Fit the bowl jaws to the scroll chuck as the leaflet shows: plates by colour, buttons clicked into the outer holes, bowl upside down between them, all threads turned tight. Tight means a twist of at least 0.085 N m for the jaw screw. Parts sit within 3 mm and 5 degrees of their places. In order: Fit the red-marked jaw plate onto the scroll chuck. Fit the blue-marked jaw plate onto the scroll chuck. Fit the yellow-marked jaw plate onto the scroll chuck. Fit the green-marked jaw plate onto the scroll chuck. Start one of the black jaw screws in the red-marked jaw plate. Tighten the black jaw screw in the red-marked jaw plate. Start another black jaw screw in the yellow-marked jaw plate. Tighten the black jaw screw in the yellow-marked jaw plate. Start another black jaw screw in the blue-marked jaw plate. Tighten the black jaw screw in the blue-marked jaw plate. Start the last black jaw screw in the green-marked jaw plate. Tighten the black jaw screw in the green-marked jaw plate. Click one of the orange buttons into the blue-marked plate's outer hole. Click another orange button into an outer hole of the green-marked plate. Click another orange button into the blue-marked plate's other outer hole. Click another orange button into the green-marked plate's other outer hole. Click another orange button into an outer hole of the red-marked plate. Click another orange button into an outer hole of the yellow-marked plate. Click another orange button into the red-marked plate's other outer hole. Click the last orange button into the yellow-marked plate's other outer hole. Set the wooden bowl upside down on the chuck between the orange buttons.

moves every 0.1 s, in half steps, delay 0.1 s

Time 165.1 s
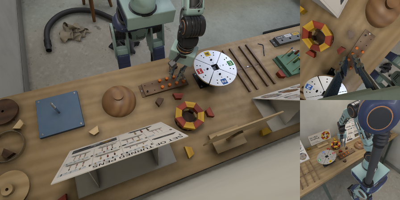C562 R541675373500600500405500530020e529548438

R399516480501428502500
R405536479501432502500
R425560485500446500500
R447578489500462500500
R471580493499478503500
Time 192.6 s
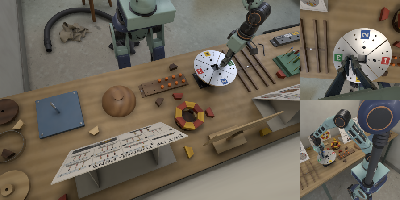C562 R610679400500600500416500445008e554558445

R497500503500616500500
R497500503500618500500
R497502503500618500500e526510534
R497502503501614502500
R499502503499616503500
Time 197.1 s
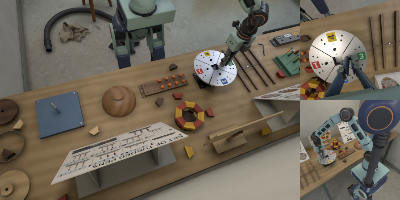C562 R609679401500600500592500540008e541560425

hold
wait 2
R500500500500548500500
R500500500500596500500
R500500500498616501500
R498500501498614501500
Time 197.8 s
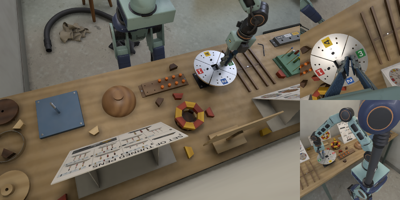C562 R609679401500600500599500516008e542559427

R498500501498616501500
R498500501501618502500
R498500501501616502500
R498500501499616503500e524496533
R498500501498614501500
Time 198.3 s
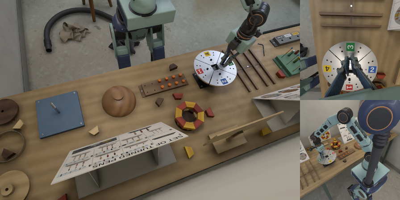C562 R609679401500600500551500414008e547558435

R498500501498616501500
R498500501500616500500
R498500501501616502500
R496500502501616502500
R496500502498616501500
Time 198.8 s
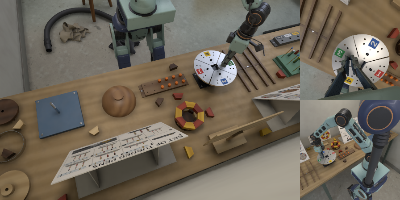C562 R609679400500600500448500415008e552558442

R496500502498614501500
R498500501501614502500e525508531
R498502501501618502500
R498502501498616501500
R498502501498616501500
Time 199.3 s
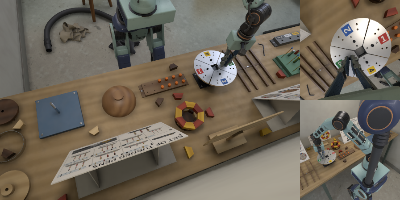C562 R609679400500600500400500506008e558559450

R498502501498614501500
R498502501499600503500
R498502501500588500500
R498502501500580500500
R498502501498580501500
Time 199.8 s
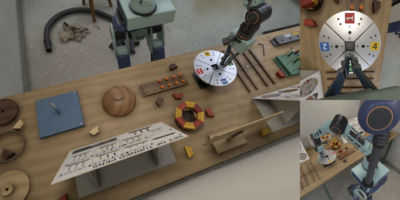C562 R609679400500600500449500586008e563561456

R498502501499580503500
R498502501501572502500
R500502500500546500500
hold
R500502500500504500500
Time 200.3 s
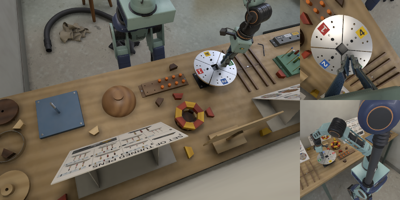C562 R609679400500600500510500599008e566563461

hold
hold
R500500500
R500498500500500500512
R500496500
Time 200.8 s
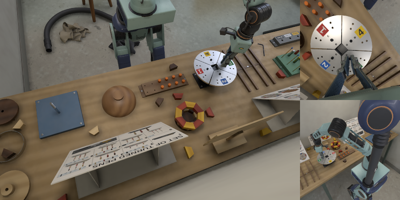C562 R609679400500600500512500599008e566563461

hold
hold
hold
hold
R488484497
R469470490500500500508
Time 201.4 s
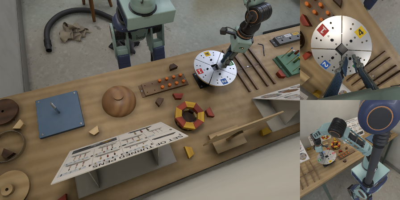C562 R609679400500600500512500599020e566563461

R438474480e471474500
R407490469
R395500466
R394500464
R395500466
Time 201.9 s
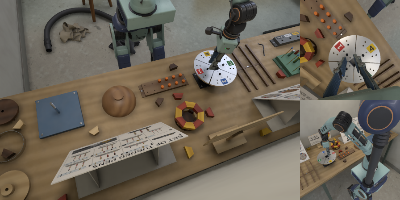C562 R588674393501600500512500599028e557556459

R397502465
R399514466
R410530470
R446562483
R481586493
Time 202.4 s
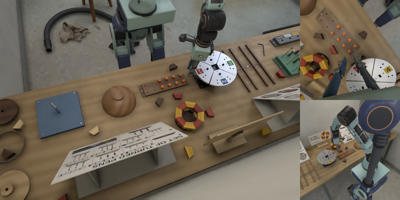C562 R562679385501600500512500599028e549552451

R498584501
R501566502
R500548500
R500536500
R500520500
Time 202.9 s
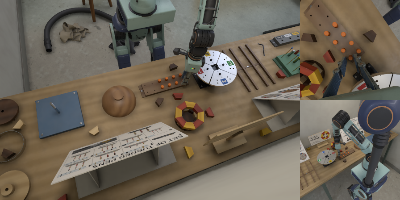C562 R561698384500600500512500599028e556560441

hold
hold
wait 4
R501502502
R502502504
hold
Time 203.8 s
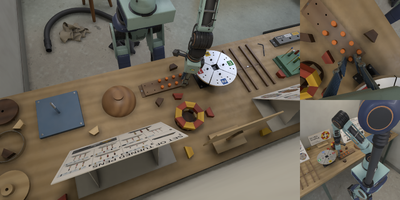C562 R561700385500600500512500599028e556562440

hold
R500500500500500500472
hold
hold
hold
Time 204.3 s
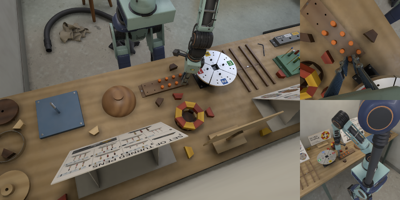C562 R561700385500600500512500599015e556562440

hold
hold
hold
hold
R500472500
R500442500
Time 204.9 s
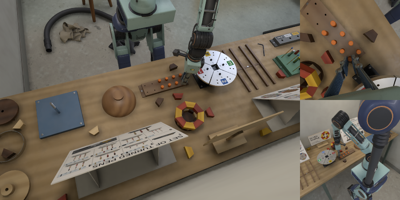C562 R561699385500600500512500599014e556562440

R500414500
R504400500
R519398498
R538408496
R570438490
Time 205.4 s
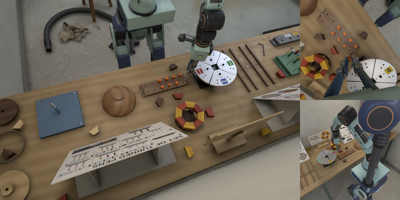C562 R564675385501600499512501599014e548552451

R595474488
R609496488e561540499
R611500488e560544497
R612500487
R611502488
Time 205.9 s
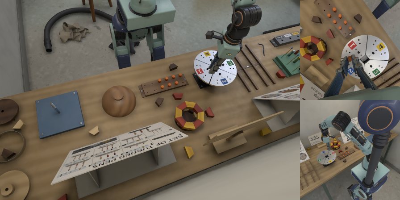C562 R590669382499600500512500599014e558558453

R601502490
R588504491
R558514493
R529526496
R508518499499500498500
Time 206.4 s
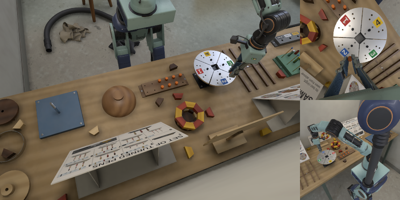C562 R613671380499600500512500599014e569570449

R500506500
hold
hold
hold
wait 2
R508512499
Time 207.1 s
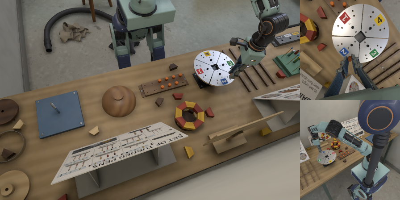C562 R613673380500600500512500599014e570571449

R514522498
R511526500
R504520500
R500518500
R500522500
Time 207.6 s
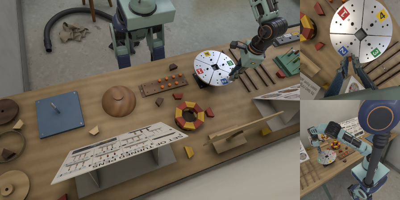C562 R615677379500600500512500599014e572574448

R500520500
hold
R500504500
R500498500
R500496500
